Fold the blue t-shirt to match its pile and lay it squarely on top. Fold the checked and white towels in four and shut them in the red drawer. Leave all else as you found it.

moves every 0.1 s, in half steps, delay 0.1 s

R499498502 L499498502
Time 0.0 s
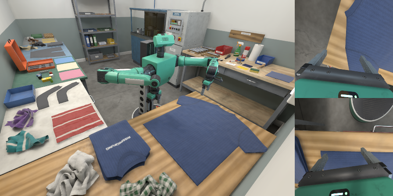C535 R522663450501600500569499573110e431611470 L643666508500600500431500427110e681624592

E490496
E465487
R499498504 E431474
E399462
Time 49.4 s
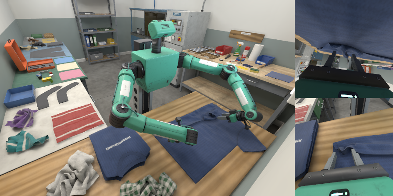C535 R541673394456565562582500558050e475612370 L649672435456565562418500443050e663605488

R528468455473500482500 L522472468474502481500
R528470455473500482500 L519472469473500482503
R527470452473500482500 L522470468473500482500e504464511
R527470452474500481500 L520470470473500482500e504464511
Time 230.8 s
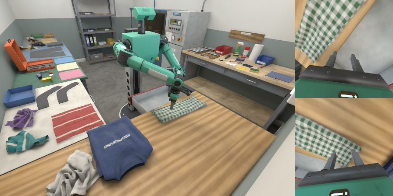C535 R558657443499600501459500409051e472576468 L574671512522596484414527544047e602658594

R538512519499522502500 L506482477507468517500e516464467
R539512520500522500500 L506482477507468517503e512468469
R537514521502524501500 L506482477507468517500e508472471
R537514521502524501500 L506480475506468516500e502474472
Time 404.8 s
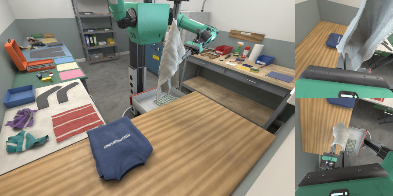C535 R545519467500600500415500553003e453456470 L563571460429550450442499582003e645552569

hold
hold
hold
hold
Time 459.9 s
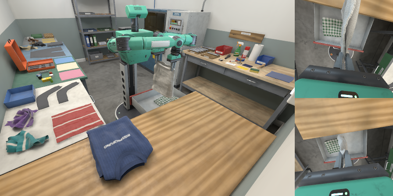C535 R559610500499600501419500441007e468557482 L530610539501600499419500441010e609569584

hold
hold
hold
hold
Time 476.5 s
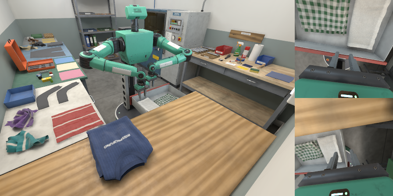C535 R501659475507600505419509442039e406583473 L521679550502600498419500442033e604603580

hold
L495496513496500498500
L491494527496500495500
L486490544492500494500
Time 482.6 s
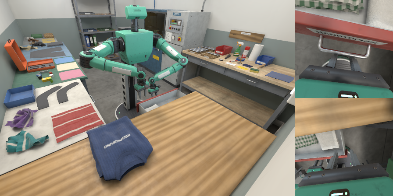C535 R501659475507600505419509442039e407582472 L534716545521593471419500442039e601624587

L542496445e507480495
L542494445e505480494
L542494445e504482493
L541494447e504482493
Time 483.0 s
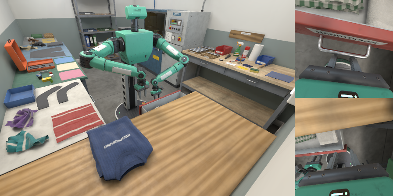C535 R501659475507600505419509442039e407582472 L541716536521593471418500442039e602620586

L541494447e502484492
L541494447e502482492
L540494449
L538494452
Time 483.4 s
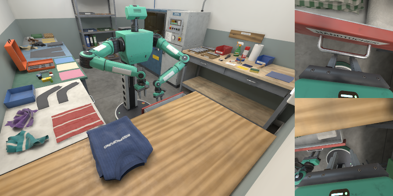C535 R501659475507600505419509442039e407582473 L547716527521593471418500442039e603617584

L534494457
L531492462
R501498503 L529492466
L528492467
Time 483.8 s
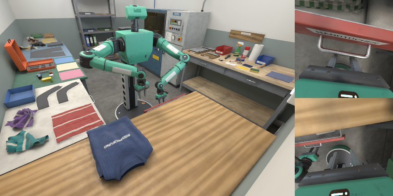C535 R501659475507600505419509442039e407582473 L552717520521593471418500442039e603616584

L526492471e497490492
L522492475e499488493
L519492481e498492495
hold
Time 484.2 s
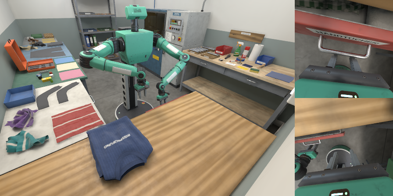C535 R501659475507600505419509442039e406582473 L555717516521593471418500442039e602615582

L512492490
hold
hold
L513492489
L516492486
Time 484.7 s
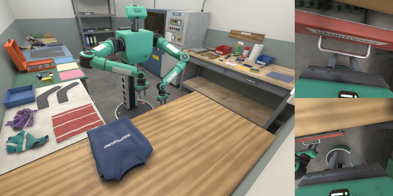C535 R501659475507600505419509442039e407582473 L555717515521593471418500442039e602615582

L518492482
L518492482
L517492484
L517492484
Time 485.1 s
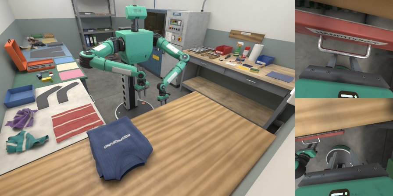C535 R501659475507600505419509442039e406582473 L556717513521593471418500442039e602615582

L518492482
L518492482
L518492482
L517492484
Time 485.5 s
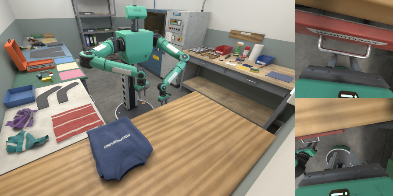C535 R501659475507600505419509442039e407582473 L557717512521593471418500442039e602615582

L517492484
L517492484
L518492482
L518492482
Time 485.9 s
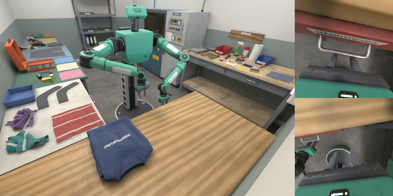C535 R501659475507600505419509442039e407582473 L559717510521593471418500442039e601615582

L517492484
L516492486
L516492486
L516492486
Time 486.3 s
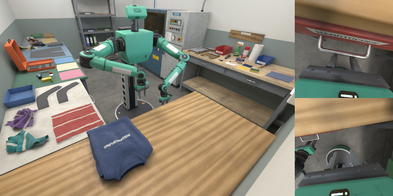C535 R501659475507600505419509442039e407582473 L560717509521593471418500442039e601615581

L516492486
L515492488e497492492
L515492488
L515492488
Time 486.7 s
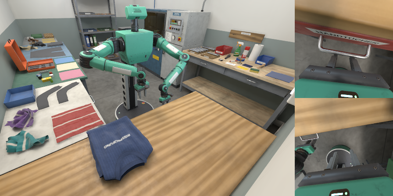C535 R501659475507600505419509442039e407582473 L560717508521593470418500442039e601614581

L516492486
L516490486
L516490486
L515490488
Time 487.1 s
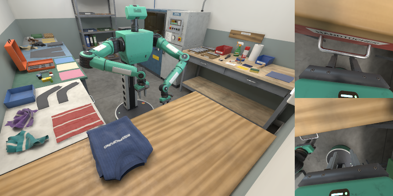C535 R501659475507600505419509442039e406582473 L561717507521593471418500442039e601614580

L517490484
L518490482
L519490481
L522490480
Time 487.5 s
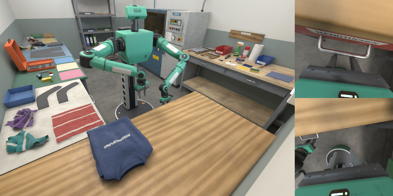C535 R501659475507600505419509442039e406582473 L561717507520594471418500442039e601614580

L502500501500500500500
hold
hold
hold
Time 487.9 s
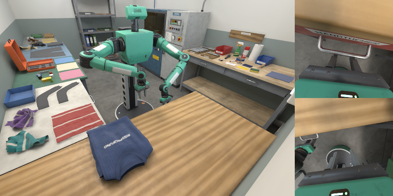C535 R501659474507600505419509442039e407582472 L561717507520594472418500442039e601614580

hold
hold
R499496506500500500506 L495494513498500499506
R495494509500500500517 L486490527500500500518
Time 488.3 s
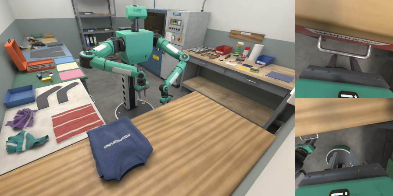C535 R501659475507600505419509442040e406582472 L561717507520594471418500442039e601614580

R494490512 L475488548e511494510
R492488516500500500512 L469484558500500500512e512494511
R491488518 L471480564e515494515
R489490517500500500506 L476476564502500501505e518494518
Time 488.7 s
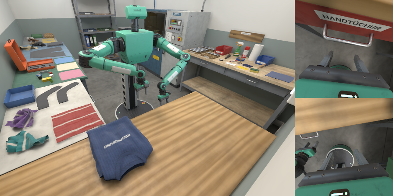C535 R499657477507600505419509442068e405581473 L556714516520594471418500442069e603613583

R489488517 L491466561504500502500e525482525
R488490519500500500505 L507458556507498504505e533472531
R491488518 L519450550506498505500e535460532
R491490518500500500505 L523448546508500506505e536456535
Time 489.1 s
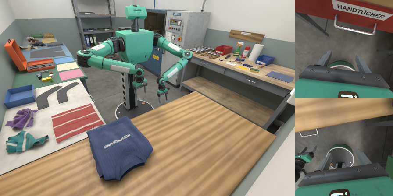C535 R497656480508600505419509442079e402581474 L555707528519595474419500441079e609610588

R492488516 L525448543508500506500
R490490515499500502504 L525448543507500504505
R490488515 L526446545507500504500
R489490517500500500505 L526446545509500505504
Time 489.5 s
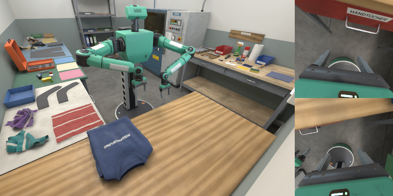C535 R495654483507600505419508442088e400580474 L560696537515596479419500442089e616601596

R491490518 L526448545508500506500e530454547
R491490518500500500505 L524448544506500505505e524454544
R489488517 L524448544507500504500
R489488517500500500505 L524446544507500504505
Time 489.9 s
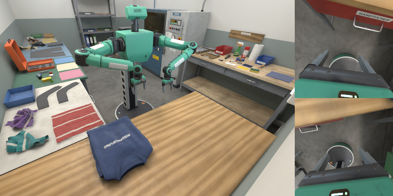C535 R493652486507600505419509442098e398580475 L565685546512598483419500442098e622592606

R490490515 L526446545509500505500
R490490515500500500505 L527448543508500506504
R489490517 L525448543506500505500
R490490515 L522450543507500504503e512462554
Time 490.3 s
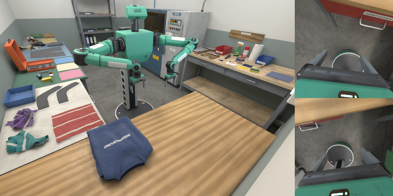C535 R491650489507600505419509442108e396579476 L570674555508599489419500442107e627584618

R491490513 L520456535507500504500
R493492510 L516468526
R497496505 L508484515
hold
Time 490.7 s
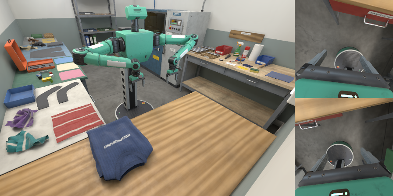C535 R489649491507600505419509442108e394579476 L574667561506600492419500442110e629578629

hold
hold
L499498502
hold
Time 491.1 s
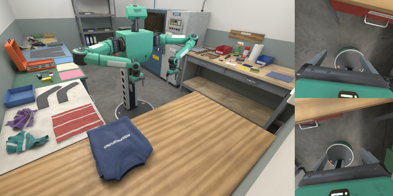C535 R489649491507600505419509442108e394579476 L574667561506600492419500442110e629577629

hold
hold
hold
hold
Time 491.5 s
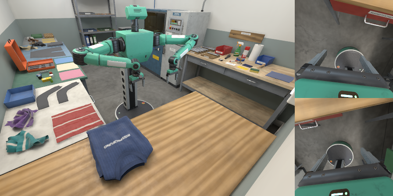C535 R489649491507600505419509442108e394579476 L574666562506600492419500442110e629577629

hold
hold
hold
hold
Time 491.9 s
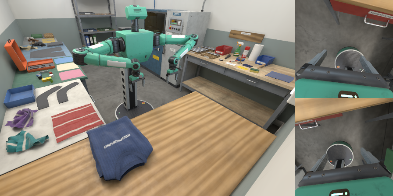C535 R489649491507600505419509442108e394579476 L574666561506600492419500442110e629577629

done
